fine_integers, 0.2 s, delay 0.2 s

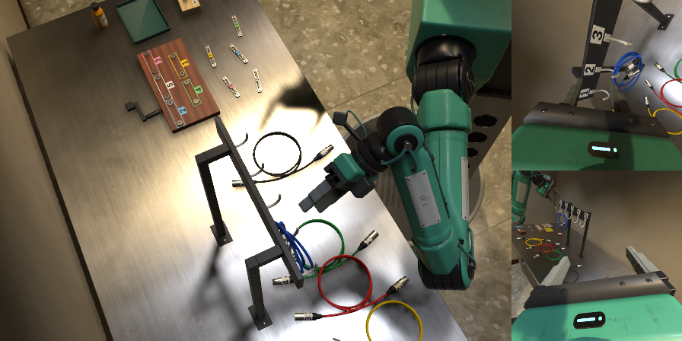R 465 -34 477, 25 96 -12, 89 -17 43, 110. L 315 632 459, 62 53 -58, -42 -40 -81, 54. Camera 297 1076 1505, 12 -43 -90, -98 -18 -4
46510,-3406,47695,-12748,-15518,-16124,11000,31468,63228,45885,-20410,9095,-4963,5401

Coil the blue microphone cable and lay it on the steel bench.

46513,-3409,47669,-12746,-15514,-16141,11000,28741,64968,41562,-23694,6008,-6450,4302
